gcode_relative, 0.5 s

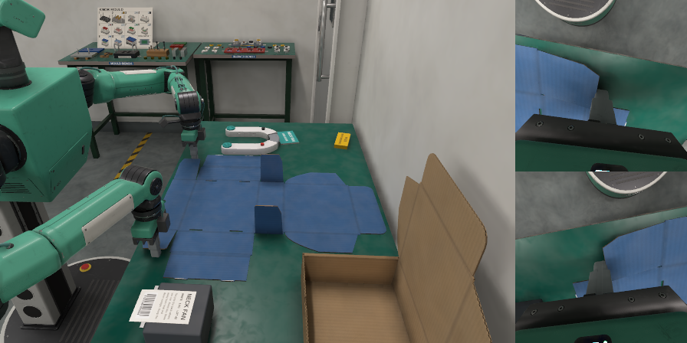R 442 -243 25, 0 1 -100, 2 100 1, 0. L 451 226 26, 0 0 -100, 2 100 0, 0. Base. Camera 738 -918 687, -5 85 -53, 100 5 -1

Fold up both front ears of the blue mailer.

T1 G91 G1 X1.6 Y63.2 Z61.2 A0.0 B0.0 C0.0 S0.1
T2 G91 G1 X-0.4 Y-64.6 Z61.4 A0.0 B0.0 C0.0 S0.3
